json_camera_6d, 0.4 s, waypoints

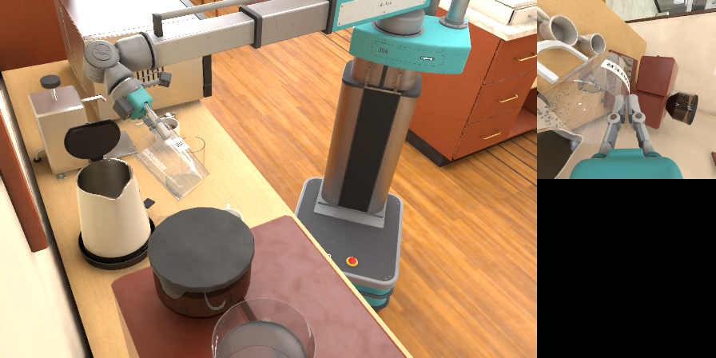R -213 -90 972, 65 76 0, 46 -40 -79, 2. Camera 908, 6 -75 -66
{"arm": {"position": [-0.213, -0.090, 0.972], "rotation": [0.599, -0.520, 0.609, 0.461, -0.397, -0.793], "gripper": 0.002}}

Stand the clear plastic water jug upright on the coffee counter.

{"arm": {"position": [-0.131, -0.120, 1.094], "rotation": [0.494, -0.563, 0.663, 0.731, -0.144, -0.667], "gripper": 0.000}}
